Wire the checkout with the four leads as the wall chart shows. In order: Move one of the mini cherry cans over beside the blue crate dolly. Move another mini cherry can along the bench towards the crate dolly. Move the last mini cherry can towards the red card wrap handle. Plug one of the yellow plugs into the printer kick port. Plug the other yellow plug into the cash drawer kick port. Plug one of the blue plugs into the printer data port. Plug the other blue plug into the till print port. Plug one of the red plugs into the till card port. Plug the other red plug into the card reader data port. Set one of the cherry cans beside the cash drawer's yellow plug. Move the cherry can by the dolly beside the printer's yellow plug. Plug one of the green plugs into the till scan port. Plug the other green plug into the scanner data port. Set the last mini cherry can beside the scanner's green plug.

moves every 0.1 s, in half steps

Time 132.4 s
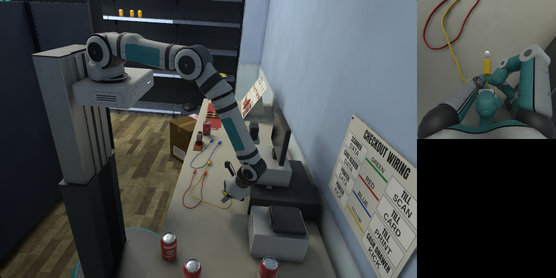C528 R530680457475588540587538470028t500529600i525492608m506506634r517476566l494497633e490543457

hold
R497496497499510502500
R495494496497520503500
R495492493496526505500
R494492492496532505500
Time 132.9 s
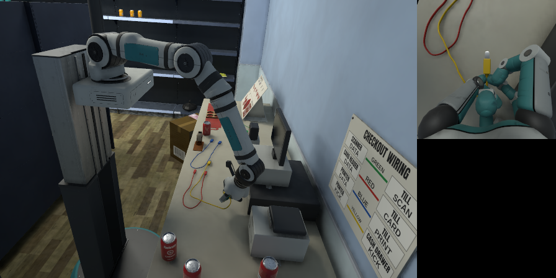C528 R530679456479588542581540456028t500529600i525492608m506506634r517476566l494497633e489541456

R494492492498534506500
R494492492498534506500
R495492491496534505500
R495490491496534505500
R494490492498534506500
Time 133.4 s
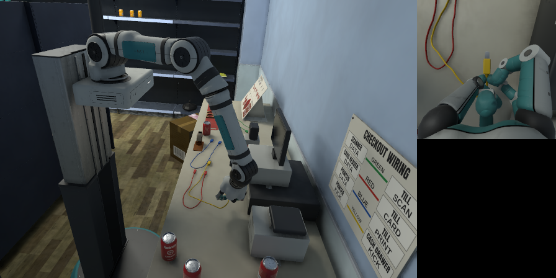C528 R529677454489589545560542432028t500529600i525492608m506506634r517476567l494497633e487536452

R492492494498534506500
R494492492498534506500
R494492492498532506500
R494492492498532509500
R494490492498534509500
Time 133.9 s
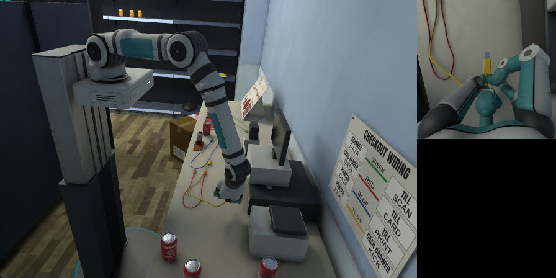C528 R528676452496589545536543417028t500529600i525492608m506506634r517477567l494497633e485532449

R494490492498534506500
R494492492498534506500
R494492492499534507500
R494492492501534508500
R495492491499534507500
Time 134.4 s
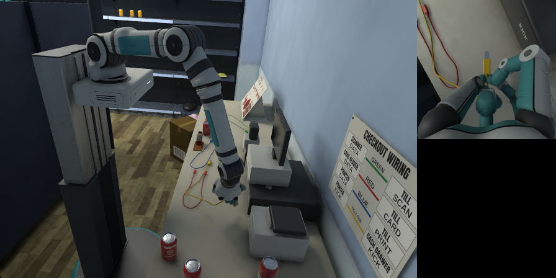C528 R527674449504590544504544410028t500529600i525492608m506506634r517477567l494497633e483528447

R495492491502532507500
R496492489502532507500
R495494488504534508500
R495494488505534507500
R496492486505532507500
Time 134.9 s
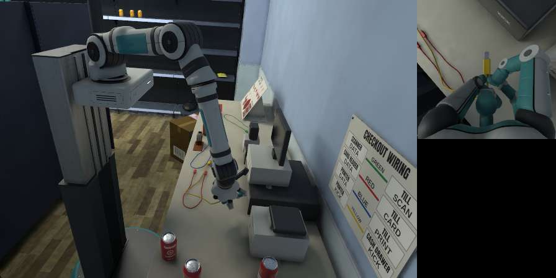C528 R527673446512589544473545415028t500529601i525492608m506506634r517477567l494497633e481526444

R496492486506532508500
R496494483508534506500
R496494483508534506500
R496494483509532508500
R497494482511532506500
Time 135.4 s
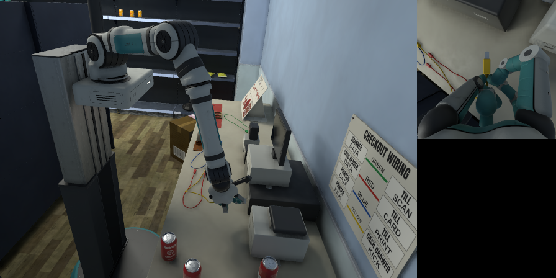C528 R526671441520587546443548433028t500529601i525492608m506506634r517477567l494497633e478525441

R498496483512532505500
R497496482512532505500
R497496482513530506500
R497494482513530506500
R495496481513532506500
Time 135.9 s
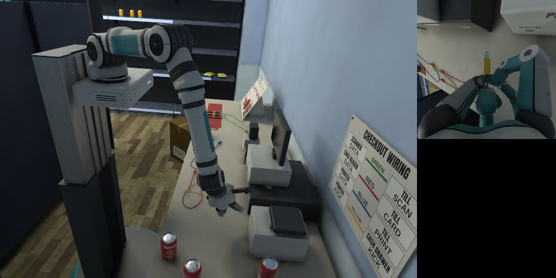C528 R526670436530582548424551459028t500529601i525492608m506506634r517477567l494497633e475527436

R495496481515530504500
R498496480515530504500
R498496480515530504500
R498496480517530504500
R498496480517530504500
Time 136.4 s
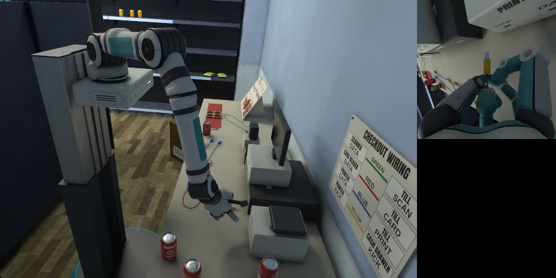C528 R526669430541576550415551491028t500529601i525492608m506506634r517477568l494497633e471529431

R497496479517530504500
R495494481517530504500
R495494481516530503500
R497496482517530504500
R498496480519528502500
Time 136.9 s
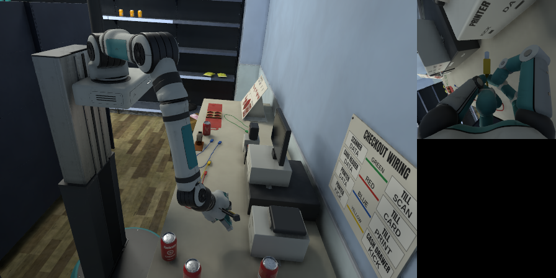C528 R526669424552570549415547523028t500529601i525492608m506506634r517477568l494497633e466532427

R498496480519528502500
R498496480519528502500
R497496479519528502500
R497494479520528501500
R497496482522528502500
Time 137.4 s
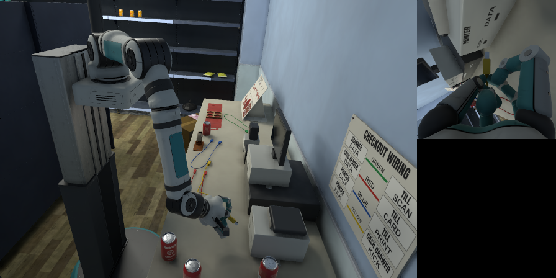C528 R526668418563562547424538553028t500529601i525492608m506506634r517477568l494497633e462535423

R497496482522528502500
R497496482520528501500
R496498483521526499500
R496500489523526498500
R497504495521526497500
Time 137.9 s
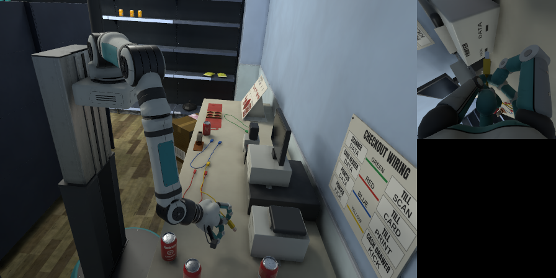C528 R526667414574553541440524577028t500529601i525492608m506506634r517477568l494497633e459539420

R495508503521524494500
R491512514518524491500
R491518529517524488500
R491526542514526486500
R491532549511526486500
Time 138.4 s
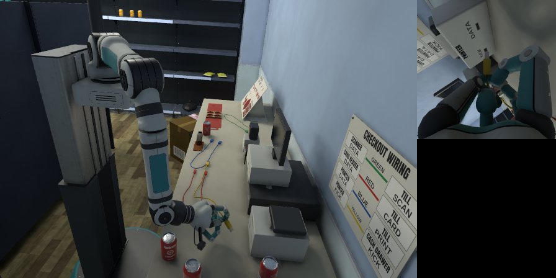C528 R525673420587539530462515591028t500529601i525492608m506506634r517477568l494497633e458548419

R489532548509526489500
R490530541505522491500
R492530532502514494500
R496530517500508497500
R498526506
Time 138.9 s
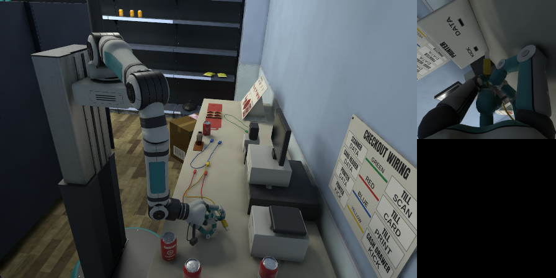C528 R523680427592534517476515596028t500529601i522491607m506506634r517477568l494497633e461557422

R499526504r499502514
hold
hold
Rr499502514
hold
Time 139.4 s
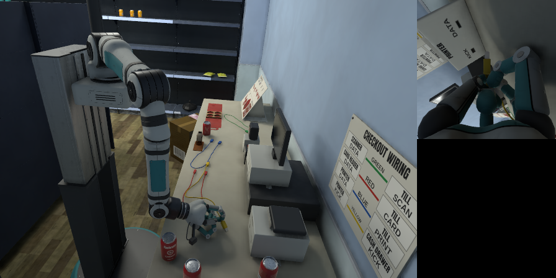C528 R523681427591538516476517596028t500529602i518490606m506506634r517477569l494497633e461556423

Rt500500499i501500500m505507505l493497506
R502514504510498490500i500501500m505507500l492497500
Ri501500500m504507499l492498500
Rt500501498m504507499r498502513l492498499
Ri502501500m507510503l489497503
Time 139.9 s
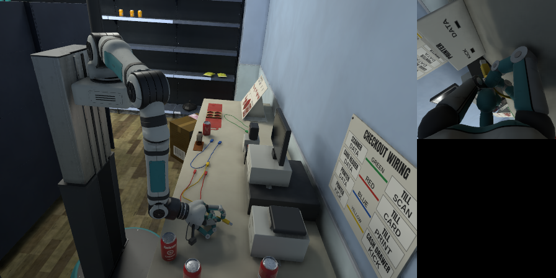C528 R523681427591537516476516596034t500528605i517489606m512515635r517477570l484494634e461557423

Rm508511505l488496504
Rm508511504r498502513l487496504
Rm508511503r498502513l487496503
Rm507510502l487496503
hold
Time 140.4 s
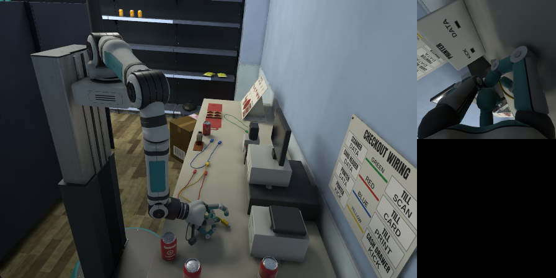C528 R523681427591537516476516596046t500527605i516488606m523529640r517477571l467489639e461557423

hold
hold
Rr498502514
hold
R506510502
R506504502
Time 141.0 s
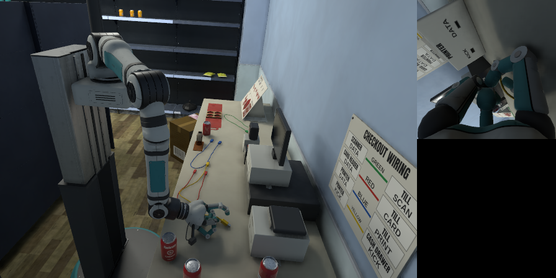C528 R523681427591537516476516596048t500527606i516488606m525533640r516477572l462487641e461557423

R504496501
R499492494
R496490486
R490486481
R487480481m499500502r498503514l500500502
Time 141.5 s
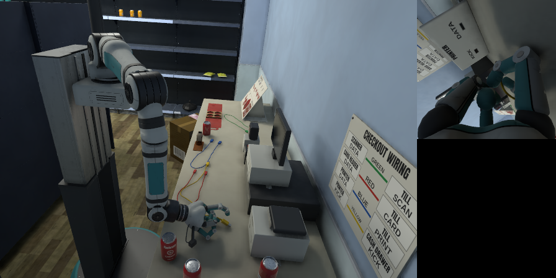C528 R522679424592534518476514596048t500527606i518490606m525533640r516477572l462487641e459557421

R490470484m498498503l501501503
R493462489m497497503l503501503
R495452496m497498503l502501503
R499452502m499499503l500500503
R499470502
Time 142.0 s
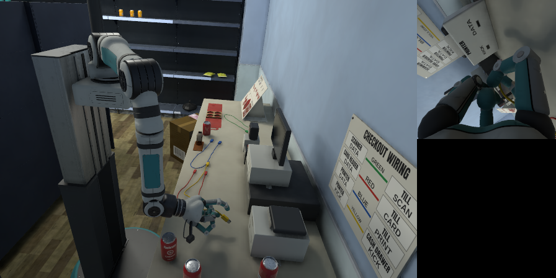C528 R521669422592533518476514596046t500527606i518490606m523532645r516478573l463488645e457547419

R499488502
Rr498502514
hold
hold
Rm494493501l509503501
